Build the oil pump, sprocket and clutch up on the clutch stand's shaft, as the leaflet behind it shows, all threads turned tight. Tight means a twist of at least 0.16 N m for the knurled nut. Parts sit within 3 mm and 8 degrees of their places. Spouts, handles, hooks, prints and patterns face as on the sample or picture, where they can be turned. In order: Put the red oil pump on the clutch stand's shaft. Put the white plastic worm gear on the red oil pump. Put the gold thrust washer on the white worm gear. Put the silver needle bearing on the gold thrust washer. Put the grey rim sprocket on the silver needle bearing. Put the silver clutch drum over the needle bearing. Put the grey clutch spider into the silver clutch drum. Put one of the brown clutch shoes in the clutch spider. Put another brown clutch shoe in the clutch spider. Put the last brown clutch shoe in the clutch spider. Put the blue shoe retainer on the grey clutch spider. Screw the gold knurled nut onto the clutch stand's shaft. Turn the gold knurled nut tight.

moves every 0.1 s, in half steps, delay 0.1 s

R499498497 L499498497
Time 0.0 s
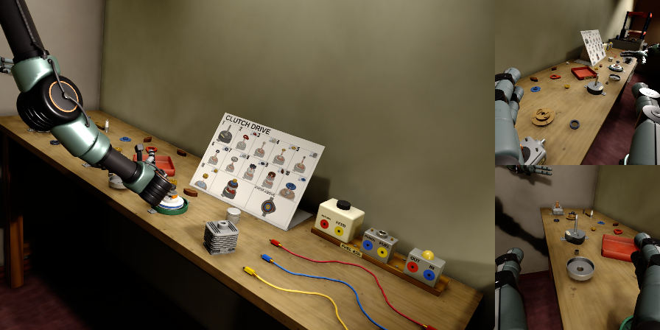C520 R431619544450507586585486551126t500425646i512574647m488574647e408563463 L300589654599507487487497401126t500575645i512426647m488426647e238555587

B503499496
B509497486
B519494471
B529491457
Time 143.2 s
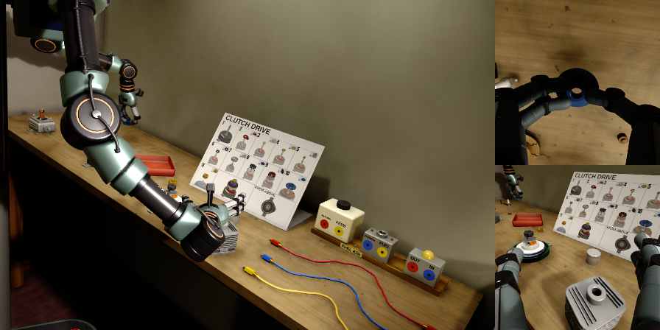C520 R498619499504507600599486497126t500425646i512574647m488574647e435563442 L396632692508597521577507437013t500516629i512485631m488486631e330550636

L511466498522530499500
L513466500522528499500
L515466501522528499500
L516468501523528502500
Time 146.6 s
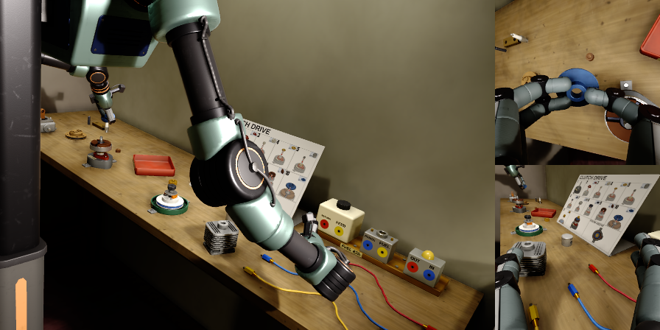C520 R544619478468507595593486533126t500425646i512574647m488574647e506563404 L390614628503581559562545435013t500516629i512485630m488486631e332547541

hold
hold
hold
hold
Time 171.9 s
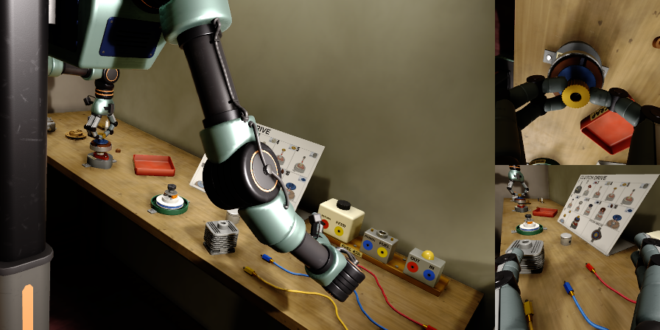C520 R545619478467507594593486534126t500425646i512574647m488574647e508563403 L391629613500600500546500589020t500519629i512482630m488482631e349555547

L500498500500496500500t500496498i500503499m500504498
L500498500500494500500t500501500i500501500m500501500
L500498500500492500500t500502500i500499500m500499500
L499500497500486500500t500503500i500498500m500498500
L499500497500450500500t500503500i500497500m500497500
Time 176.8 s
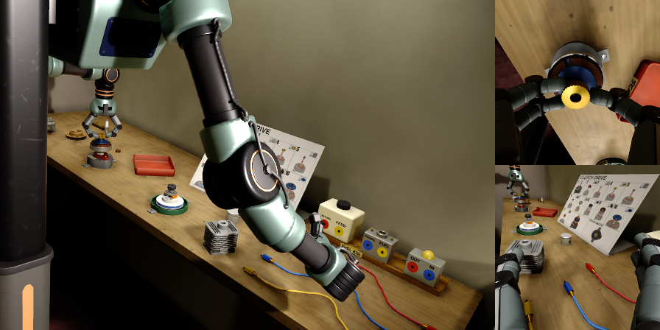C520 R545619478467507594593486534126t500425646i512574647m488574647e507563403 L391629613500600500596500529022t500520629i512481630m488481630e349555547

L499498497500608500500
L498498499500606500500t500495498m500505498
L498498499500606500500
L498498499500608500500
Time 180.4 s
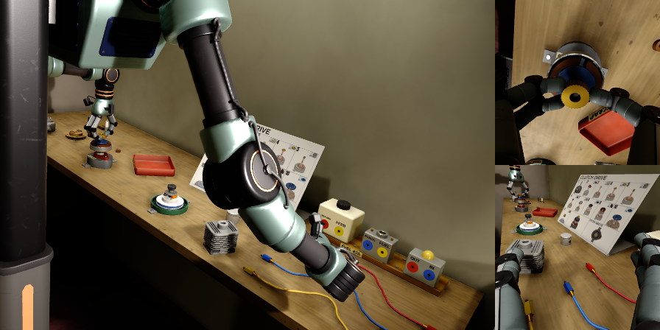C520 R545619478467507594593486534126t500425646i512574647m488574647e508563403 L391629613500600500542500591025t500521629i512479630m488479631e349555547

L498498499500414500500t500502500
L498498499500396500500
L497498497501392498500
L499498497501394498500
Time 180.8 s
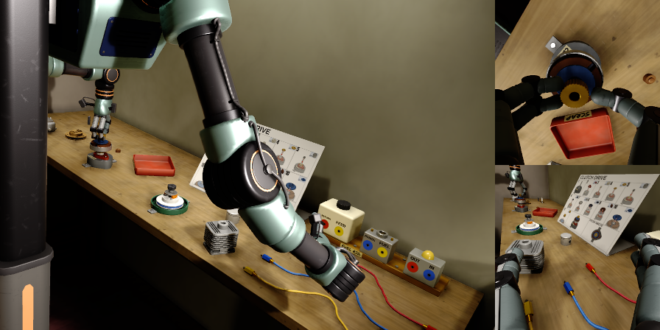C520 R545619478467507594593486534126t500425646i512574647m488574647e507563403 L391629614500600500482500598029t500523629i512478630m488477631e349555547

L497498497500392500500
L499500497500390500500
L499500497500390500500
L499498497500392500500
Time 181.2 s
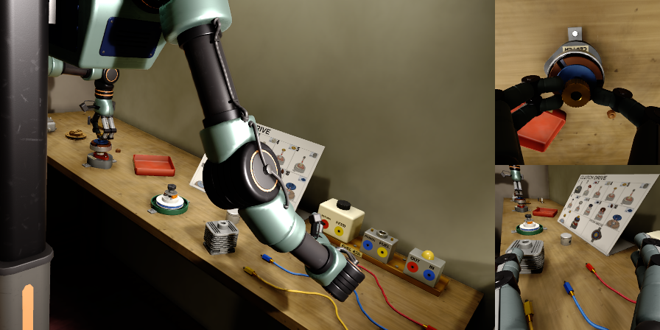C520 R545619478467507594593486534126t500425646i512574647m488574647e507563403 L391629613500600500418500557029t500523629i512478630m488477631e349555547

L499498497500394500500
L499498497500390500500
L499498497501392498500
L499498497503392499500
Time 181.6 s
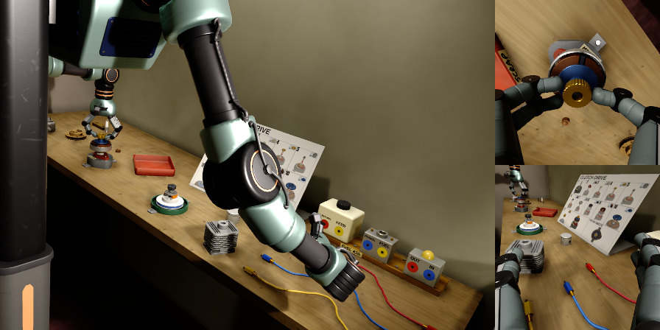C520 R545619478467507594593486534126t500425646i512574647m488574647e507563403 L391629613500600500402500482029t500524629i512478630m488477631e349555547

L499498497500392500500
L499498497500392500500
L501498498500392500500
L501498498500390500500
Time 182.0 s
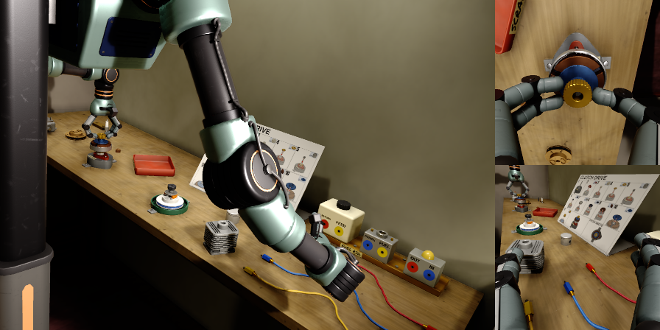C520 R545619478467507594593486534126t500425646i512574647m488574647e507563403 L390629613500600500443500418029t500524629i512478630m488477631e349555547

L501498498500392500500
L501498498503390499500
L499498497503390499500
L499498497500392500500
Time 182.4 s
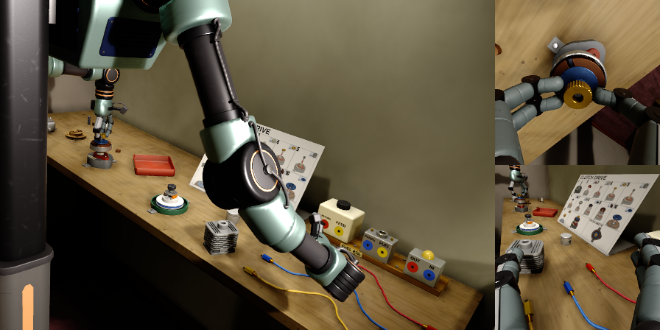C520 R545619478467507594593486534126t500425646i512574647m488574647e507563403 L391629613500600501519501402029t500524629i512478630m488477631e348555547

L500498500500392500500
L500498500500392500500
L498498499501392498500
L498498499501392498500
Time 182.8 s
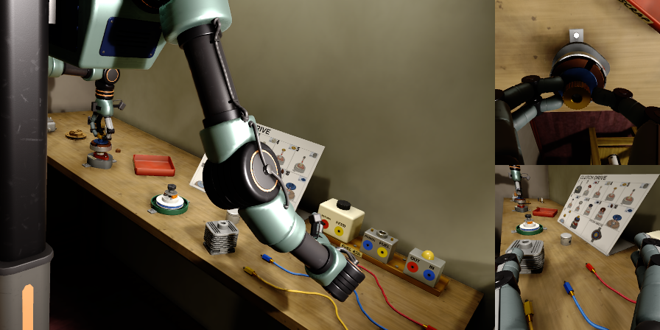C520 R545619478467507594593486534126t500425646i512574647m488574647e507563403 L391629613500600500582500443029t500524629i512478630m488477631e349555547

L499498497500390500500
L499498497500390500500
L500500500500390500500
L500500500500390500500
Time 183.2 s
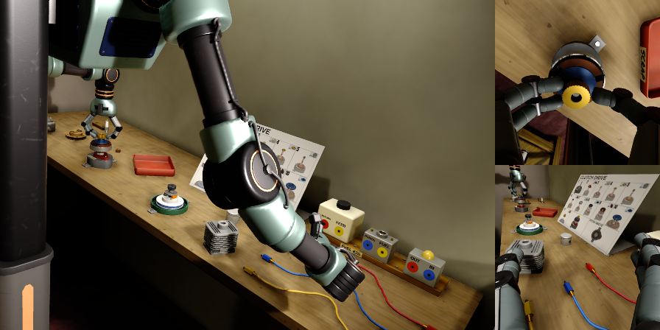C520 R545619478467507594593486534126t500425646i512574647m488574647e507563403 L391629613500600500598500519029t500524629i512478630m488477631e349555547

L498498499500398500500
L498496499502436501500
hold
L499498497500496500500
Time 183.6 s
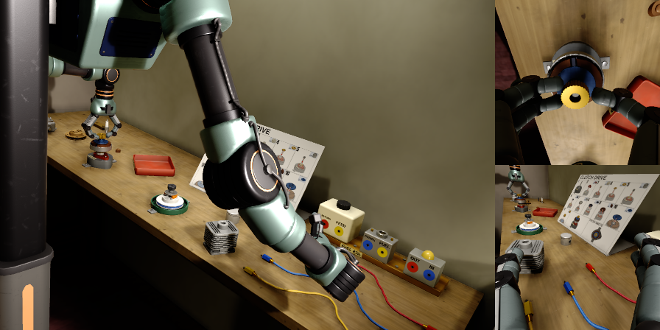C520 R545619478467507594593486534126t500425646i512574647m488574647e507563403 L391629614500600500572500570029t500524629i512478630m488477631e349555547

hold
Lt500495500i500504500m500504500
L498498499500504500500t500494500i500505500m500505500
L499498497500506500500m500505500
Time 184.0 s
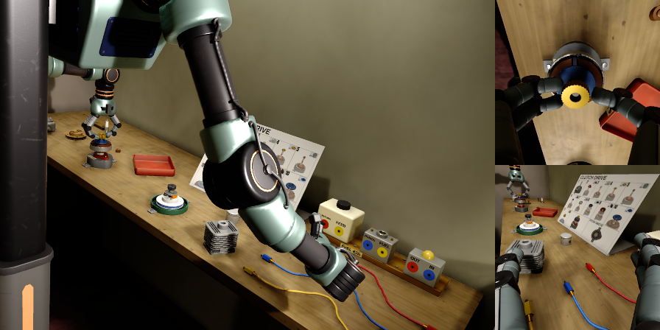C520 R545619478467507594593486534126t500425646i512574647m488574647e507563403 L391629613500600500571500570026t500521629i512479630m488479631e349555547

L501498498500506500500t500500499i500501499m500502499
L499500497500508500500t500495496i500505497m500506497
L498500499500508500500t500489493i500509495m500509494
L500498500500514500500t500487493i500511495m500510494
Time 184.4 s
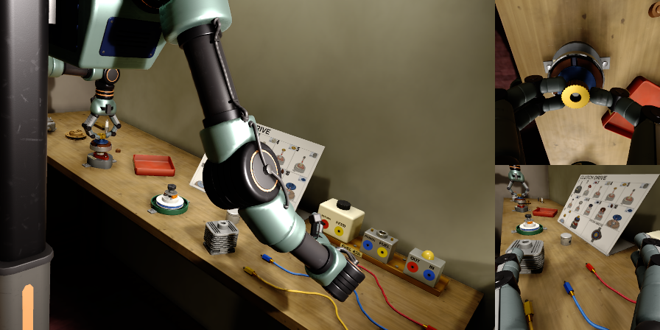C520 R545619478467507594593486534126t500425646i512574647m488574647e507563403 L391629613499600500575500566022t500520628i512481630m488481630e349555547

L501496498500550500500m500511495
L499496497501588498500
L499496497500610500500
L499496497500614500500
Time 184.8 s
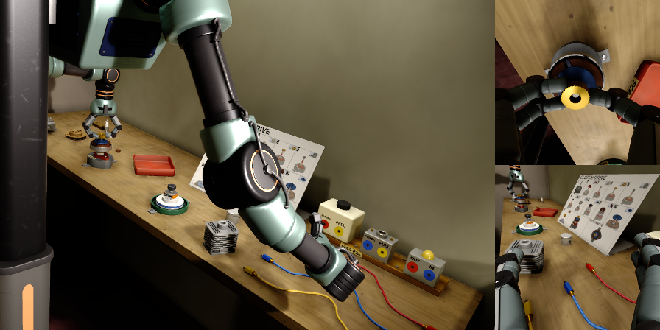C520 R545619479467507594593486534126t500425646i512574647m488574647e507563403 L391629613500600500596500528020t500519628i512482629m488481630e349555547

L499498497500614500500
L499498497500616500500
L498496499500612500500
L496498499500612500500
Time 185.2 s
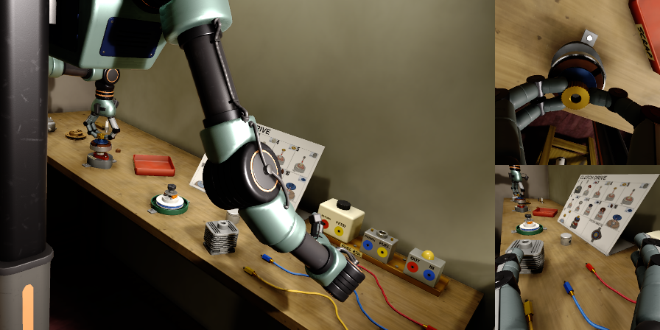C520 R545619478467507594593486534126t500425646i512574647m488574647e507563403 L391629613500600500586501448020t500519628i512482629m488481630e349555547

L496498499500614500500
L496496501500614500500
L497498501500614500500
L497498501500614500500
